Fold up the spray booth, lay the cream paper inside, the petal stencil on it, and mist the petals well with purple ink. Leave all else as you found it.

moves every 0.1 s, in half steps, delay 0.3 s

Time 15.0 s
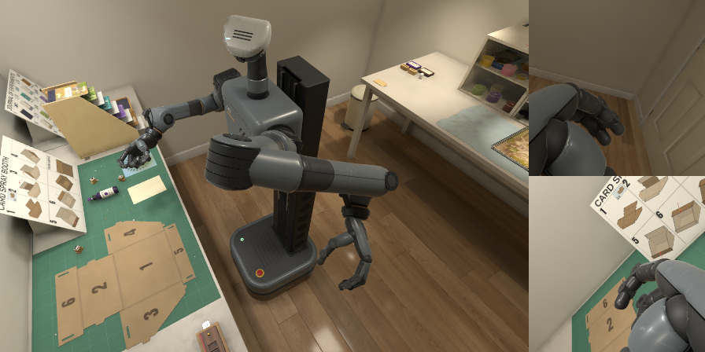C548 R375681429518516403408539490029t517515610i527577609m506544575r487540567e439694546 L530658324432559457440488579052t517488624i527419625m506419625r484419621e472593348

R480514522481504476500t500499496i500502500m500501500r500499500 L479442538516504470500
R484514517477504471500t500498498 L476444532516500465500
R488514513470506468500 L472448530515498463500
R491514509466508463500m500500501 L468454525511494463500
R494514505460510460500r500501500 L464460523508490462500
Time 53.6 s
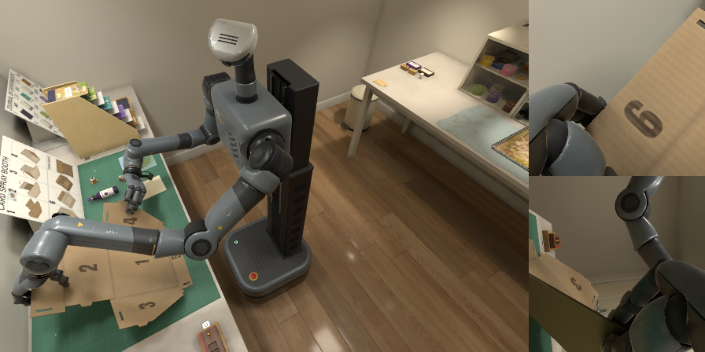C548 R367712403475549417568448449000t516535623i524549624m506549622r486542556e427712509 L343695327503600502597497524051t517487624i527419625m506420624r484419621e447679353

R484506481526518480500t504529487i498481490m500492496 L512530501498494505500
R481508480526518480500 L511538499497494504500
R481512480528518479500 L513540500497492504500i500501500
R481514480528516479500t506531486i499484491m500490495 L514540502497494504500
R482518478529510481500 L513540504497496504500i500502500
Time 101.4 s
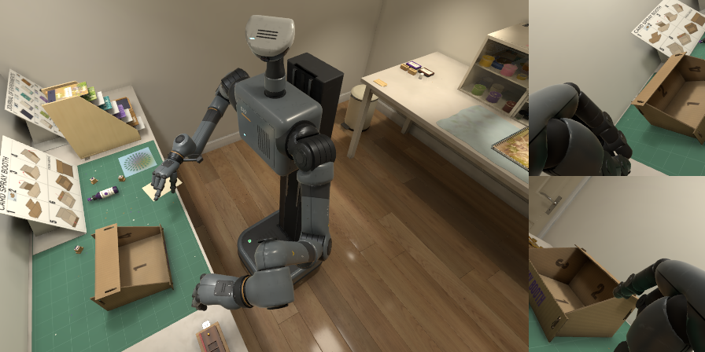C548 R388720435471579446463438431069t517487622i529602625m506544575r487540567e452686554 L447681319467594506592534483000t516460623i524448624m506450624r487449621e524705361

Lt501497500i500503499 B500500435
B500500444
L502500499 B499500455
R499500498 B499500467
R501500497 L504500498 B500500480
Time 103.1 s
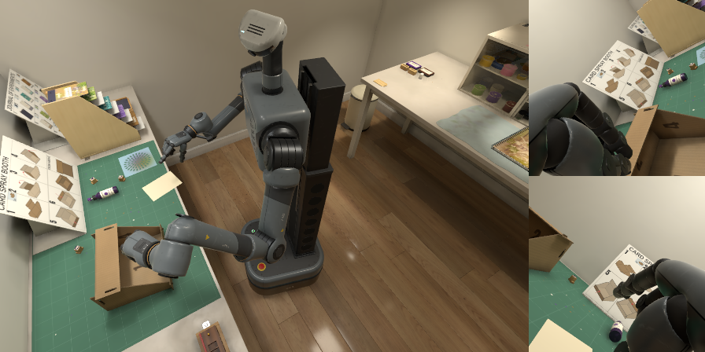C548 R387720475455579458443438446069t517487622i529602625m506544575r487540567e485687568 L407681346470594517582534454000t516459623i524448625m506450624r487449621e493705362

R489586492
R492578493
R494572496
R497558499
R500546500
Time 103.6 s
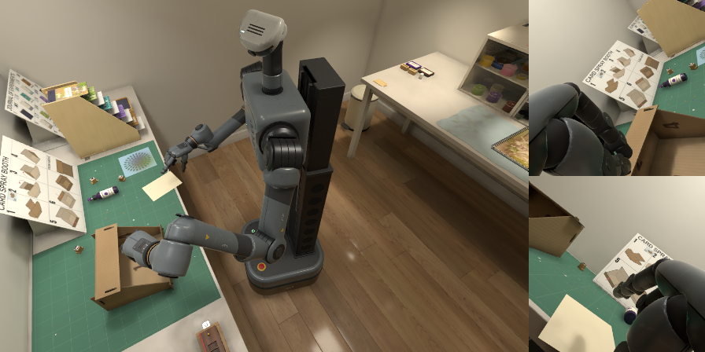C548 R384740473455578458443438446069t517487622i529602625m506544575r487540567e491702552 L407681346470594517582534454000t516459623i524448625m506450624r487449621e493705362

R500532500 Lt501497499i500503499
R500522500
R502514499
hold
hold
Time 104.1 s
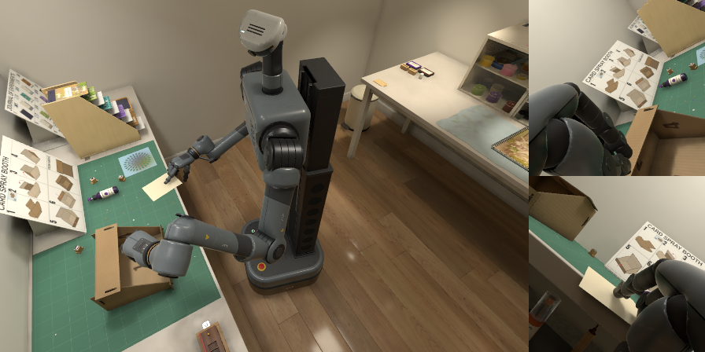C548 R383752473454578457443438446070t517487622i529604624m506544575r487540567e493707544 L407681346470594517582534454000t516459623i524448625m506449624r487449621e493705362

Lt500498499
Li500502499
R509510504498498501500i500499501
R518514509494498505500i500498501
R522516512491500509500
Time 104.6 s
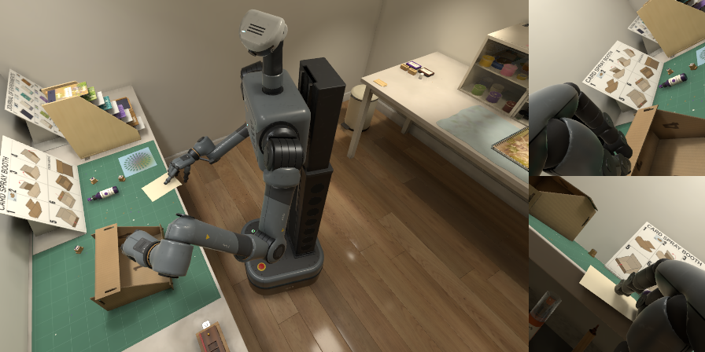C548 R384753473454578457443437447072t517487622i529606623m506544575r487540567e493707543 L407681347470594517582534454000t516459623i524448625m506450624r487449621e493705362

R522510512492502511500
R515494508495500507500i499493502e527502478 Lt501497499i500503499
R506478504496500502500i499493502
R498472501490502503500i500495502
R497476499483504506500i500501500
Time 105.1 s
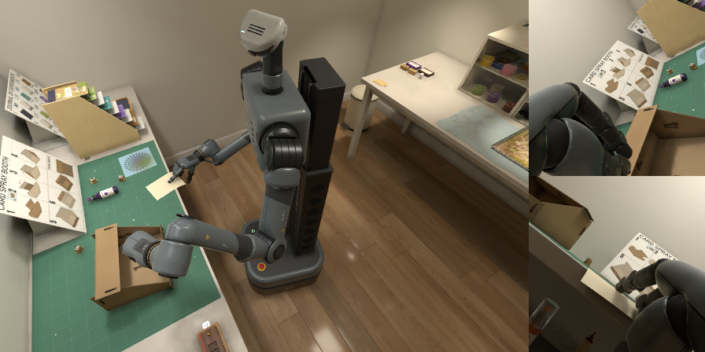C548 R388755475449571452448429451073t517487622i529609622m506544575r487540567e500709536 L407681346470594517582534454000t516459623i524448625m506450624r487449621e493705362

R498480496478504509500i500502499
R500482496474504511500i500502499
R498482496474506511500e504508464
R498484496476506510500e500506478
R499490498486502507500i500501500
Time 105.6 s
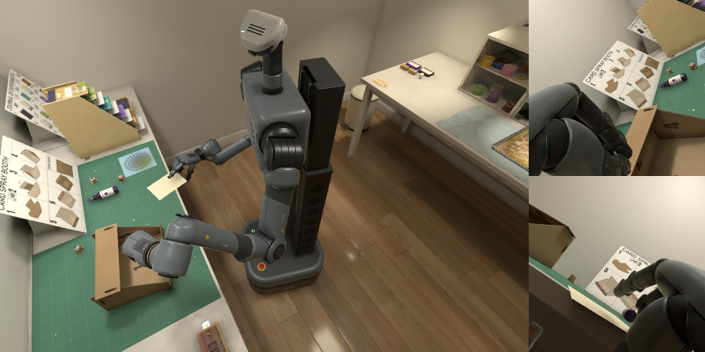C548 R388748475444560444452421463070t517487622i529604624m506544575r487540567e504710530 L407681346470594517582534454000t516459623i524448625m506450624r487449621e493705362

R499496498495500503500
hold
hold
R501500497
R502500495e500500504
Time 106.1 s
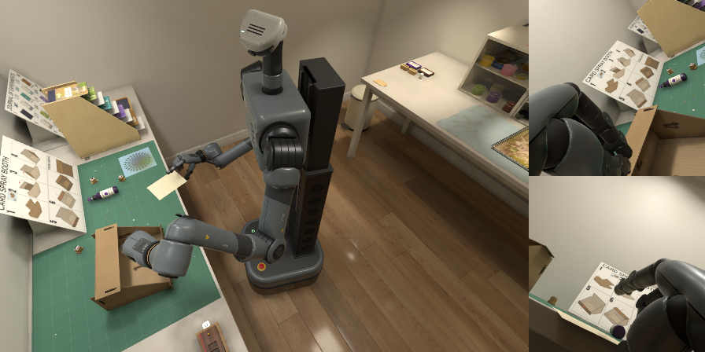C548 R387745474439548437456413476071t517487622i529606624m506544575r487540567e504711525 L407681346470594517582534454000t516459623i524448625m506449624r487449621e493705362

R502500495e498500505
Re499500503
R500500500
hold
Rt509505502i500498500m500497495r500499494
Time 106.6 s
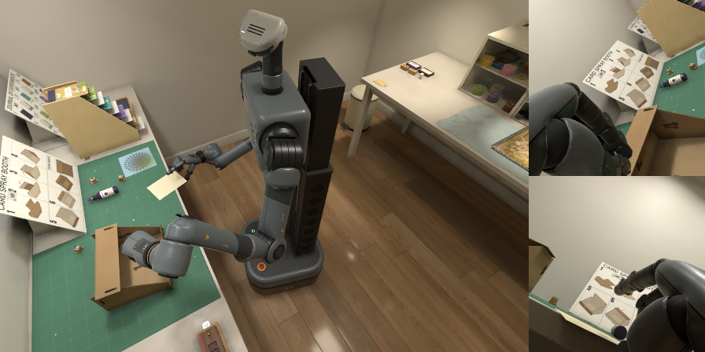C548 R387745473439548437456413476071t517487622i529606624m506544575r487540567e504711526 L407681346470594517582534454000t516459623i524448625m506450624r487449621e493705362

Rt507512502i499494501m500499493
Rt504524504i498486503m500499493r500498495 Li500502499
Rt499533503i498486503m500498494r500498497
Rt500531500i499486502r500499498
Rt502529498i499486501
Rt502519497i499486500
Ri499486499
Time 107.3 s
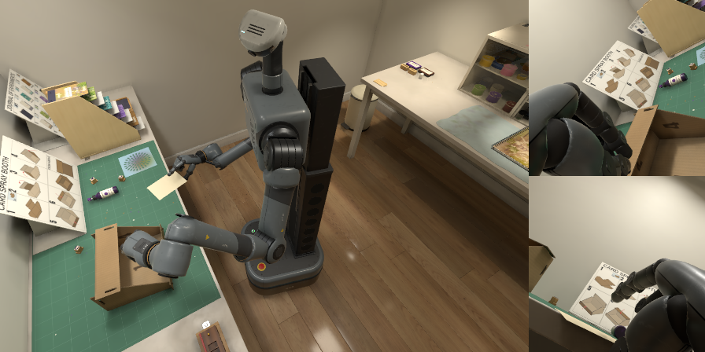C548 R387745473439548437456413476034t523515627i528591627m506541566r487538560e504711526 L407681346470594517582534454000t516459623i524448624m506449624r487449621e493705362

Ri499486498
Ri499486498
Ri499486497
Ri499486496
Ri499487495
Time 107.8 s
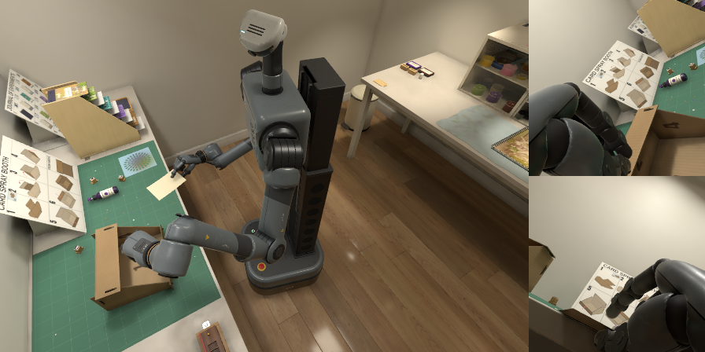C548 R387745473439548437456413476000t525539624i525569626m506540565r487538559e504711526 L407681346470594517582534454000t516459623i524448624m506449624r487449621e493705362

R500498500i499487494
R498484501501500497500i499489495
R497470499504500494500i499491495
R497466499505500493500i499492495
R497464499504500494500
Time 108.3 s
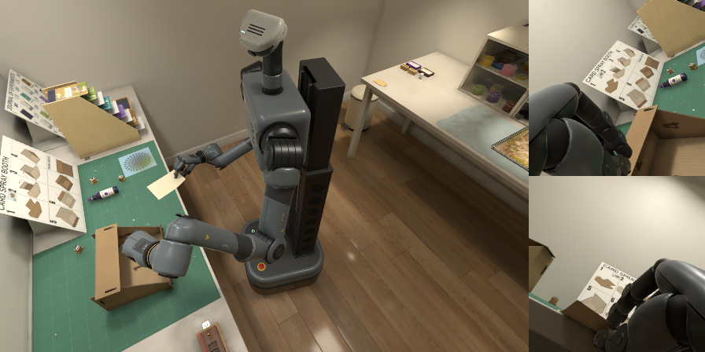C548 R387744473439548437456414476000t525537624i524552621m506540565r487538559e504711526 L407681346470594517582534454000t516459623i524448624m506449624r487449621e493705362

R495460498504500494500i499493495
R493458495504502491500i499493495
R492454493504502491500i499493495
R492456493504500491500i499492495
R495472494i499492495
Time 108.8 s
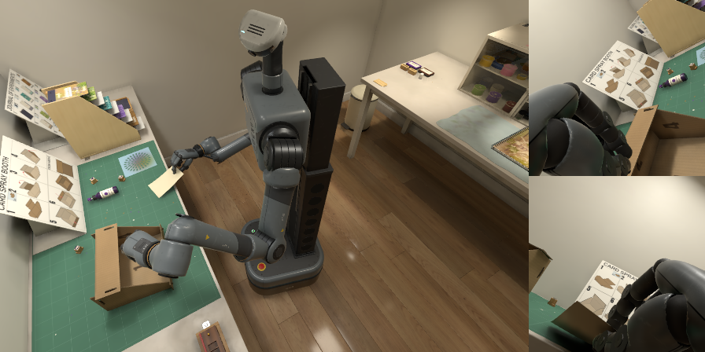C548 R386734472442555439450418473000t524534625i524548618m506540565r487538559e505709534 L407681346470594517582534454000t516459623i524448624m506449624r487449621e493705362

hold
hold
Ri499493495
hold
Li500503500
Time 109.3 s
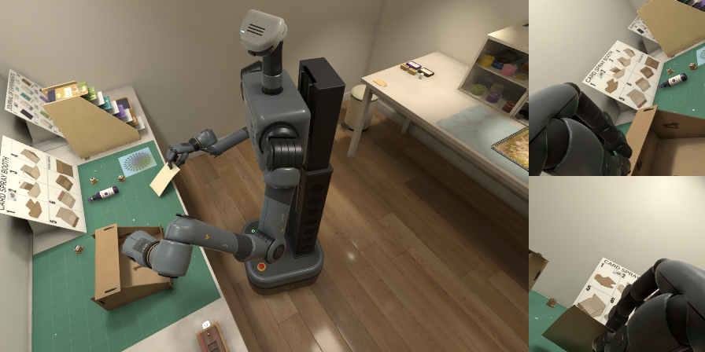C548 R385727471445559441446421471000t524534625i524547617m506540565r487538559e503707539 L407681346470594517582534454000t516459623i524448624m506449624r487449621e493705362

Ri499493495
Li500503499
R500496500
R489466492503500496500
R476428483506500490500
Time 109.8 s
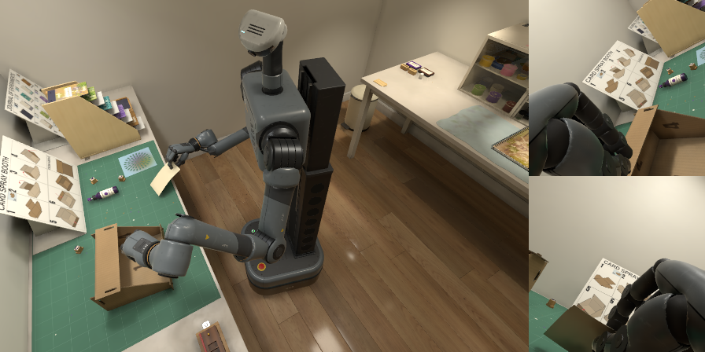C548 R385727471445559441446421471000t524533625i524546616m506540565r487538559e503707539 L407681346470594517582534454000t516459623i524449625m506450624r487449621e493705362

R470408480507500487500
R469402478507500487500
R472408476507500487500
R475412477507500487500
R478428480507504487500
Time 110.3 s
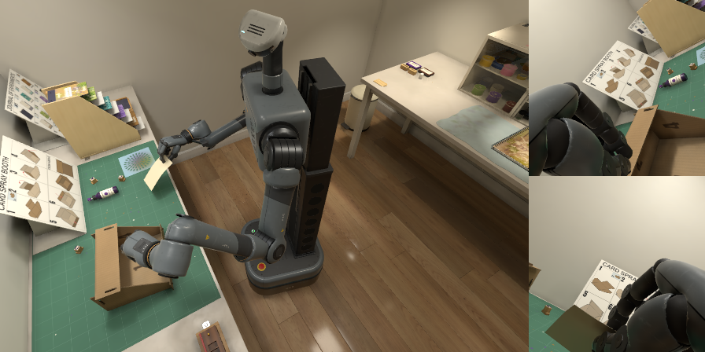C548 R379710466451566444439427467000t524533625i524545616m506540565r487538559e486700556 L407681347470594517582534454000t516459623i524448625m506450624r487449621e493705362

R484444481509510491500
R490456480509520495500
R495464480509530500500e456512475
R495470480510534502500e457528459
R495476480510534502500e456536448
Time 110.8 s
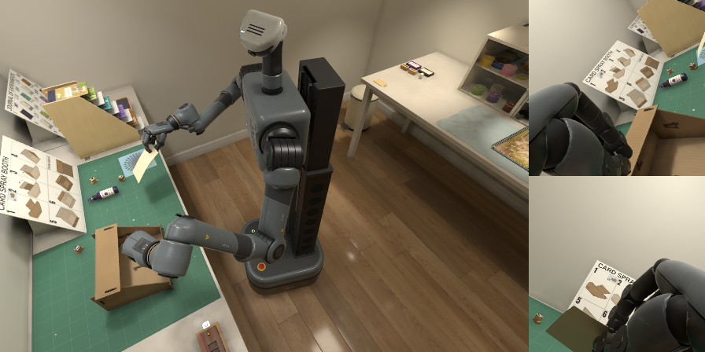C548 R374693462455575451431436466000t524533625i524545616m506540565r487538559e464685566 L407681346470594517582534454000t516459623i524448625m506450624r487449621e493705362

R497482481509536500500e454540440
R498482483509536500500e452538432
R498486483510534502500e454534427
R500488482510534502500e455528424
R500488482510534502500
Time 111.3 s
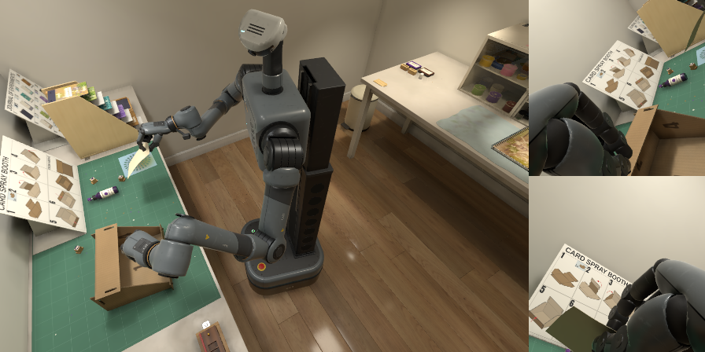C548 R373686457441578477423438487000t524533625i524545616m506540565r487538559e450694551 L407681346470594516582534454000t516459623i524448625m506450624r487449621e493705362

R498490483510536502500
R498490483509536500500 Lt500498499
R499490480509534500500
R499490480509534500500
R498490483510534502500e485506413
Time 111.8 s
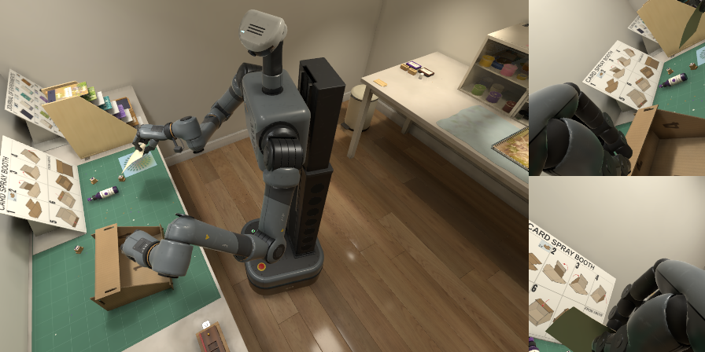C548 R372683454437578503423437507000t524533625i524545616m506540565r487538559e439700530 L407681346470594516582534454000t516459623i524448625m506450624r487449621e493705362

R499492489507522501500e498508438
hold
hold
R499500503500500500500 Lt501497500
hold
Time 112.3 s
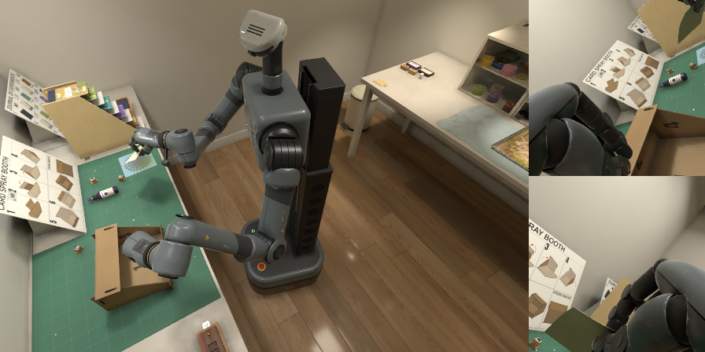C548 R372681450440576523426436520000t524533625i524545615m506540565r487538559e435702513 L407682346470594517582534454000t516460623i524449625m506450624r487449621e493705362

hold
B500500502
Lt501497499 B500500509
B500500521
L502500499 B500500536
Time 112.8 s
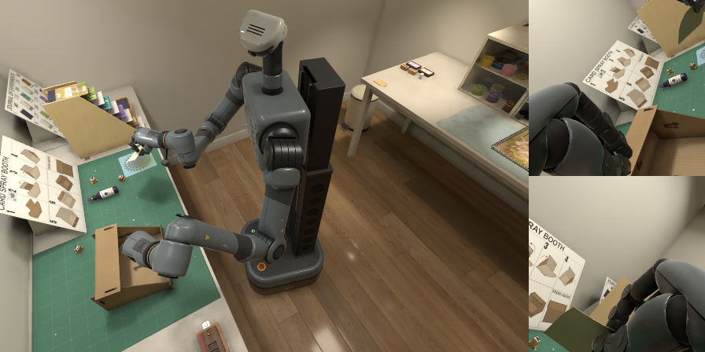C548 R371681451440576523426436520000t524533625i524545615m506540565r487538559e435701512 L407681346470594517582534455000t516459623i524448625m506450624r487449621e493705361

R503500496 B500500549
L504500496 B500500559
R503498496 B500500566
B500500571
R500500500 B500500575
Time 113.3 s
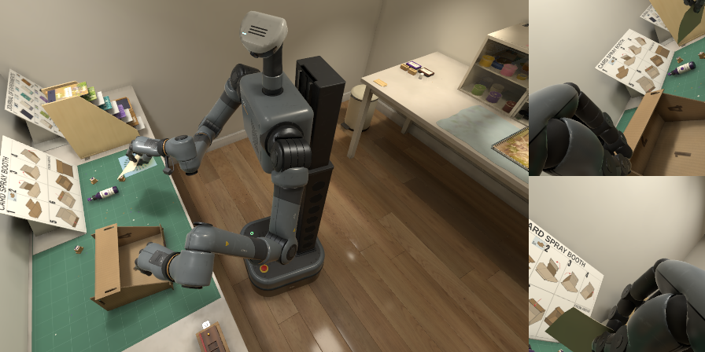C548 R374682431437576514424436509000t524533625i524545615m506540565r487538559e428702501 L424681333468594512588534467000t516459623i524448625m506450624r487449621e507705360

L502500499 B500500576
B500500576
B500500572
B500500565
Lt500498499 B500500556
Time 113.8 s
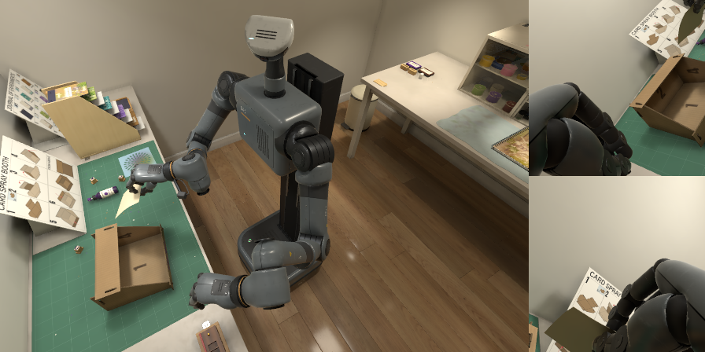C548 R387682394436576496424436488000t524533625i524545615m506540565r487538559e419701477 L462681314466594503594534492000t516459623i524448625m506450624r487449621e534705363

B500500545
L496500502 B500500533
R497500504 B500500520
L496498502 B500500508
L495498503
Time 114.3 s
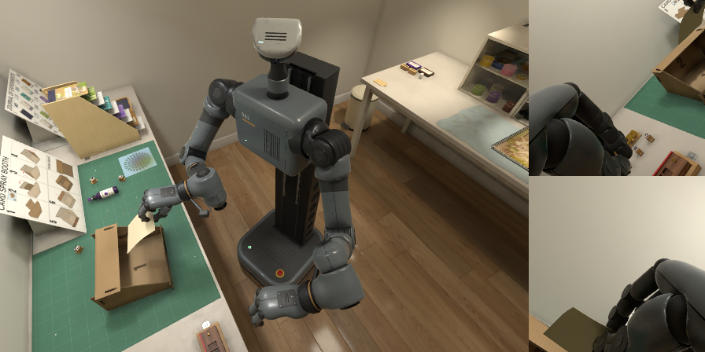C548 R402681371438576484428436473000t524533625i524545615m506540565r487538559e418701458 L492681307466594496593534511000t516460623i524448625m506450624r487449621e552705369

hold
hold
L502500499t501497499
hold
hold
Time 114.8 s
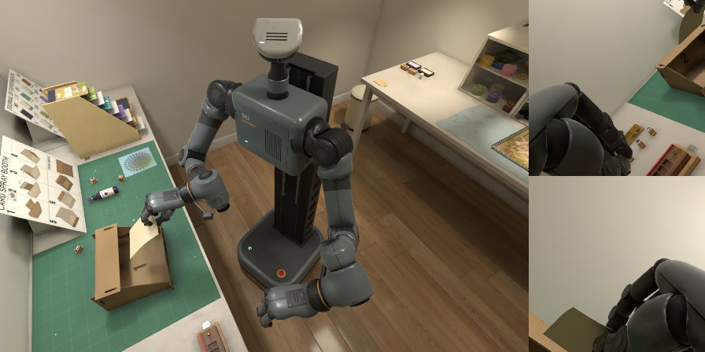C548 R403681370438576483429436472000t524533625i524545615m506540565r487538559e417702457 L493681307466594496593534512000t516460623i524448625m506450624r487449621e553705370

R496506502
R485538501497498499500e521524532
R470574502495496498500e524532557
R461586502495496498500e508520561
R455580496496496500500e493506548
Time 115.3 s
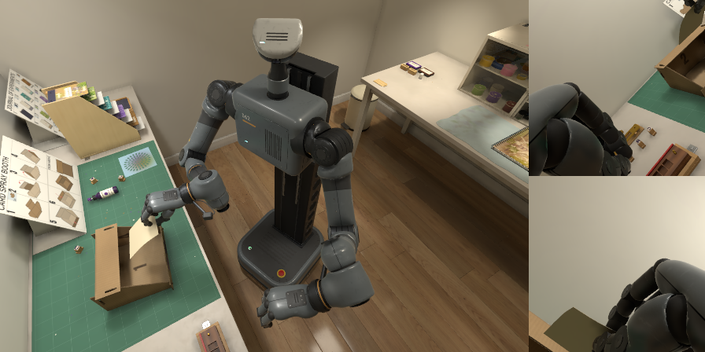C548 R402683370438576482429435472000t524533625i524545615m506540565r487538559e417702458 L493681307466594496593534512000t516459623i524448625m506450624r487449621e553705370

R449568488496498502500
R445558481496500502500
R444554479497500504500
R448552481
R461552486
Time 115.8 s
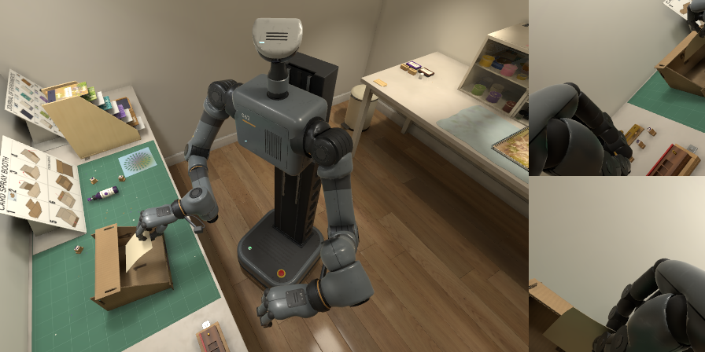C548 R389705368438576478429435474000t524533625i524545615m506540565r487538559e419706471 L493681307466594496593534512000t516459623i524448625m506450624r487449621e553705370

R478550491
R496546497
R511542504501498497500e504504507
R520540508503498492500e506506508
R521540510504500489500e513508507
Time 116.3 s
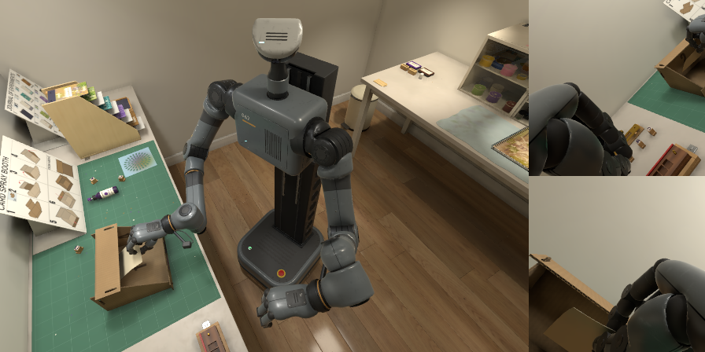C548 R380719365437575477430433474000t524533625i524545615m506540565r487538559e418706471 L493681307466594496593534512000t516459623i524448625m506450624r487449621e553705370

R521540510505500488500e515508504
R519536506504500487500e513508504
R513522503
R503506501503500496500
R500500500502500499500
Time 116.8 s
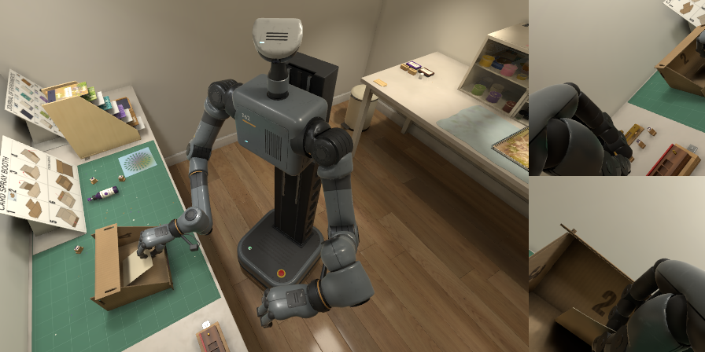C548 R386730367445581479424441471000t524533625i524545615m506540565r487538559e421708473 L493681307466594496593534512000t516459623i524448625m506450624r487449621e553705370

R500498500
R500500500501500497500t492496498i501517509m500504510r500501506
R498508501504500487500t490490498i502530511
R498516501510500475500t490488498i503533510m500503508
R498520501513500469500t498493500i501512502r500502503
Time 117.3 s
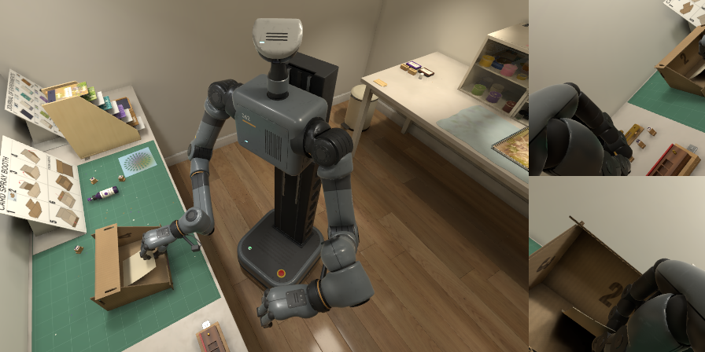C548 R386731367447582480423443471000t523532625i524547617m506541567r487538560e422708473 L493681307466594496593534512000t516459623i524448625m506450624r487449621e553705370

R497520499512500467500t502499500i500497499
R497518499512500467500
R497516499512500467500
R497516499512500467500
R497514499513500469500e495492476
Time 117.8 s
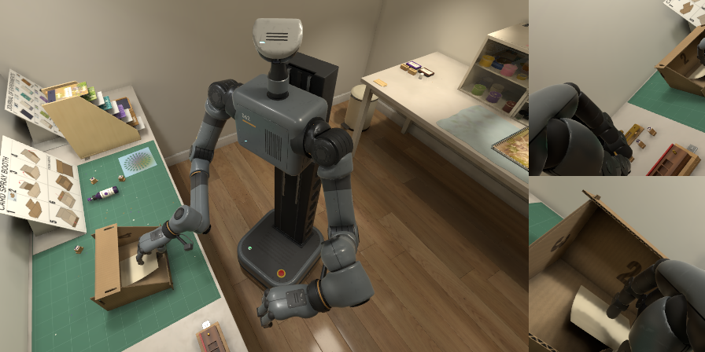C548 R386736367472595490411470466016t517524623i526570625m506544575r487540566e424708470 L493681307466594496593534512000t516459623i524448625m506450624r487449621e553705370

R499512498513500469500e494490474
R498510501512500470500e495492473
R498506501508500480500
R500500500
hold
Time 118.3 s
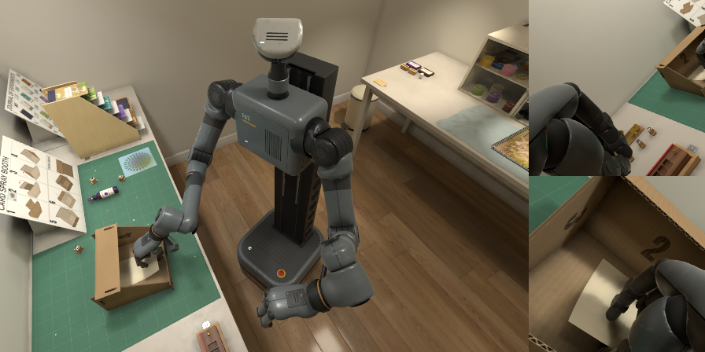C548 R387741367502600501406502465016t517524623i526569625m506544575r487540567e423707464 L493681307466594496593534512000t516459623i524448625m506450624r487449621e553705370

hold
hold
R500474500t500497501i500502500
R498444501t500491501i501508500
R500422504497498504500t500486500i501513499
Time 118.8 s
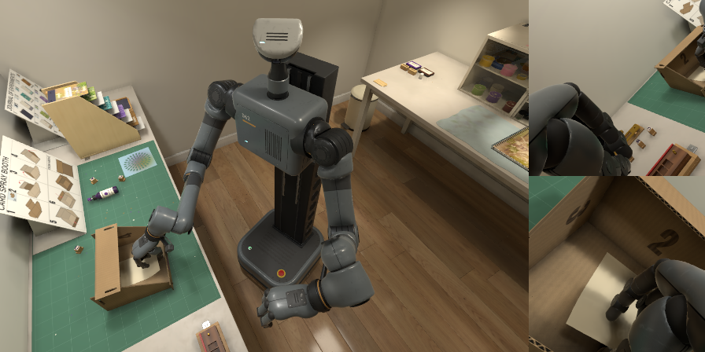C548 R387740367504600502407505465016t517524623i526569625m506544575r487540567e423707463 L493681307466594496593534512000t516459623i524448625m506450624r487449621e553705370

R505412509496494509500t500483500i502516500
R505408513494492514500t500482500i502517500e480492510
R501410520494490514500t500482500i502518500e476490514
R488430530493484513500t500483498i501514500
R473452540492480511500t500488498i501511499
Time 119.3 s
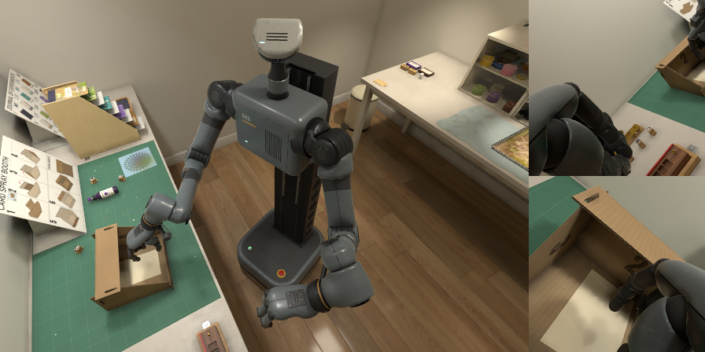C548 R388720369498600499408498461044t517505624i527587625m506544575r487540567e420705463 L493681307466594496593534512000t516459623i524448625m506450624r487449621e553705370

R457476553494476510500i501506498
R445492564493472508500
R438502567491468509500
R437506570491468509500
R437506570491470509500
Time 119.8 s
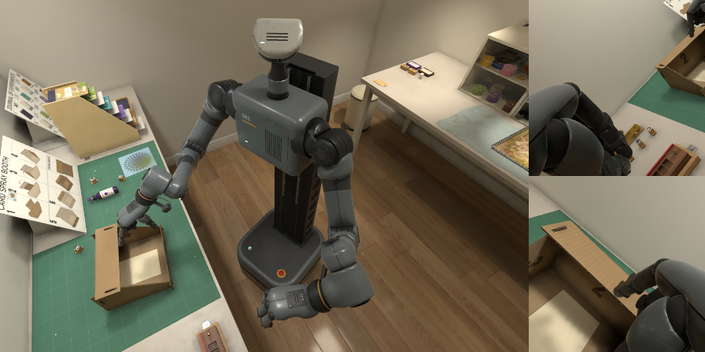C548 R379709380489599491419485444069t517488622i529602625m506544575r487540567e415704479 L493681307466594496593534512000t516459623i524448625m506450624r487449621e553705370

R437506570490470507500
R437506570490468507500
R437506570491470509500
R436506573491470509500
R443506565493472508500
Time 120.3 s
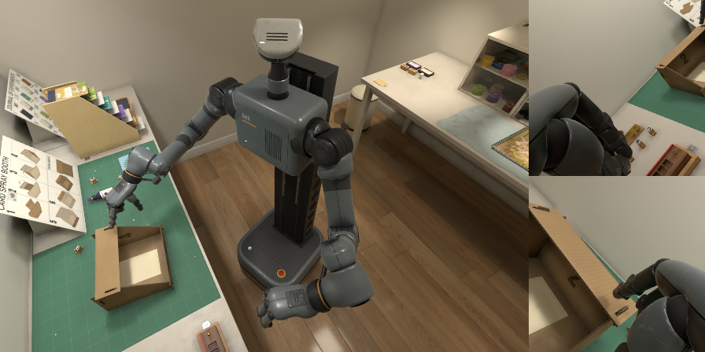C548 R362710399486597478441474424068t517487622i529601625m506544575r487540567e415698507 L493681307466594496593534512000t516459623i524448625m506450624r487449621e553705370

R464502540494482505500
hold
hold
hold
hold
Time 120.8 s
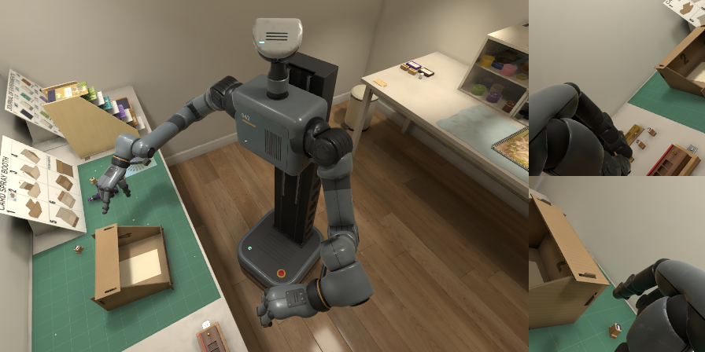C548 R351710411485594469459466416068t517487622i529601625m506544575r487540567e415688521 L493681307466594496593534512000t516459623i524448625m506450624r487449621e553705370

hold
hold
R501500502
hold
hold
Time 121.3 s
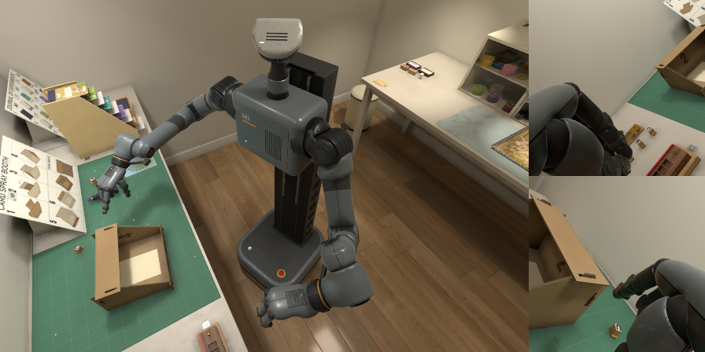C548 R351710411485594469458466416068t517487622i529601625m506544575r487540567e415688521 L493681307466594496593534512000t516459623i524448625m506450624r487449621e553705370

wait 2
B500500494
B500500483
B500500468
R497502504 L496500502 B500500455
B500500444
R497500504 L496498502 B500500436
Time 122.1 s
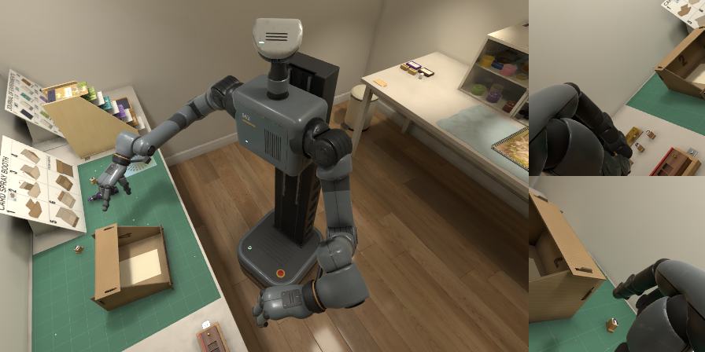C548 R350710418484594470455466418068t517487622i529601625m506544575r487540567e418688526 L487681308466594497594534508000t516459623i524448625m506450624r487449621e549705368

R499500503500502500500 B500500430
R501500502 B500500427
L500500500 B500500424
B500500425
B500500428
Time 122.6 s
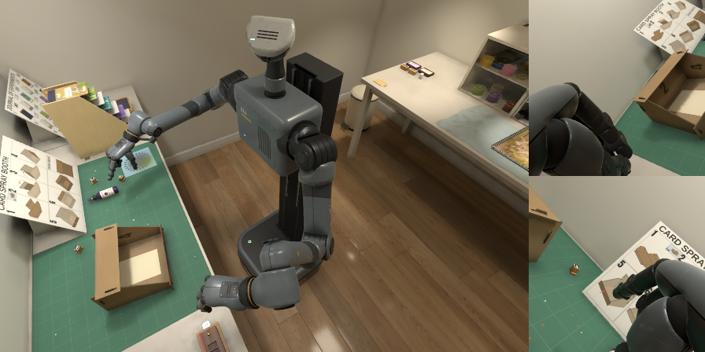C548 R344711459477594475436466431068t517487622i529601625m506544575r487540567e437688546 L450681318466594506593534485000t516459623i524448625m506450624r487449621e526705361

B500500434
B500500442
B500500453
L502500499 B500500465
R501498497 L504500498 B500500478
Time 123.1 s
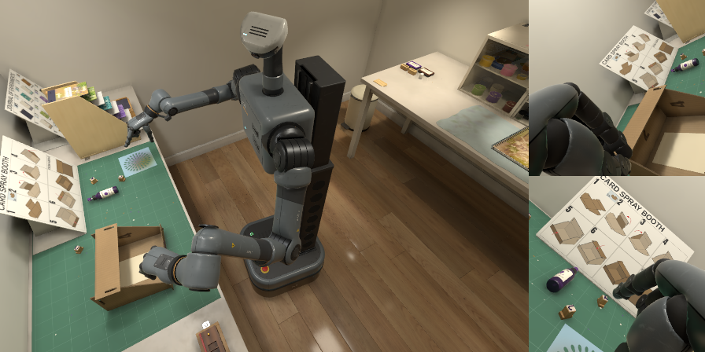C548 R350711502471594482420466450068t517487622i529601625m506544575r487540567e462688562 L416681339469594514586534461000t516459623i524448625m506450624r487449621e501705360

R500498496 B500500490
R500500496500498500500 L503500496
hold
hold
hold
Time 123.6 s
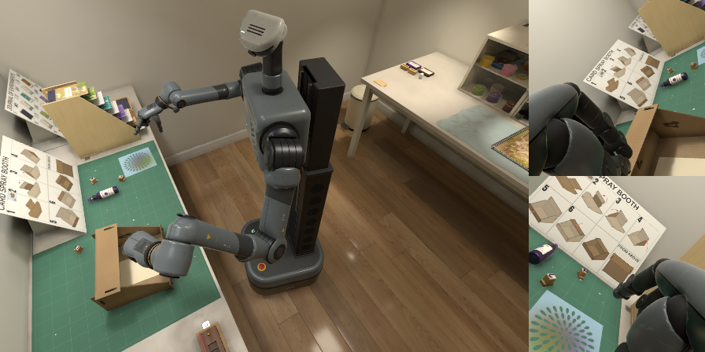C548 R354711514470594484417466456068t517487622i529601625m506544575r487540567e470688565 L408681346470594516583534455000t516459623i524448625m506450624r487449621e493705361

hold
Re498488510
Re495456530
R500498500e490428543
Re486418543
Re484418535
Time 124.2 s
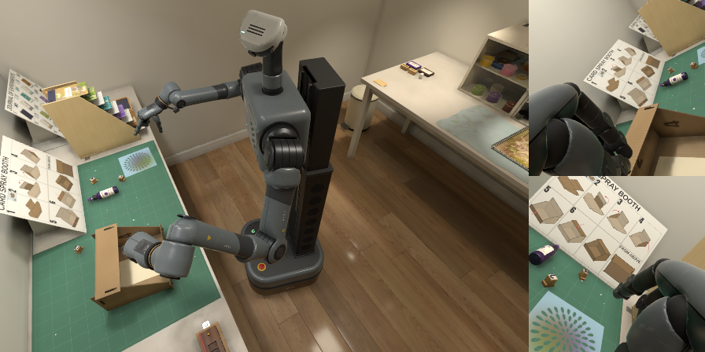C548 R354711513470594484417466456068t517487622i529601625m506544575r487540567e469684568 L408681345470594516583534455000t516459623i524448625m506450624r487449621e493705361

Re482422527
Re483426520
Re482434513
Re481442507
Re484452504
